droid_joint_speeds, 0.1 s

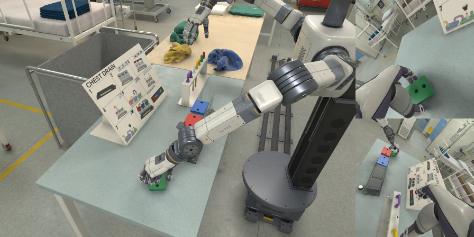R joints 115 35 -96 91 108 -62 4, 575 -62 301, 0 0 -100, 61 80 0, 96, tips 15 -12 123, 21 106 124, 4 106 125, -13 107 122, -28 104 102. L joints -67 134 14 64 141 -15 -1, 657 538 21, 0 0 -100, -98 -20 0, 62, tips 15 -10 124, 23 -88 125, 6 -85 125, -10 -40 66, -21 -39 60. Torso joints 623. Camera 515 1048 724, 11 -77 -63, -99 -14 0

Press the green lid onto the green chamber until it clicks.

[0.00, 0.00, 0.00, 0.00, 0.00, 0.00, 0.00, 0.00, 0.000, 0.000, 0.000, 0.000, 0.000, 0.000, 0.000, 0.000, 0.000, 0.000, 0.000, 0.000, 0.000, 0.000, 0.000, 0.01, 0.01, -0.02, 0.02, -0.01, 0.02, 0.03, 0.44, 0.000, 0.000, 0.000, 0.000, 0.012, 0.000, 0.000, 0.015, 0.000, 0.000, 0.000, 0.000, 0.000, 0.000, 0.000, 0.000]
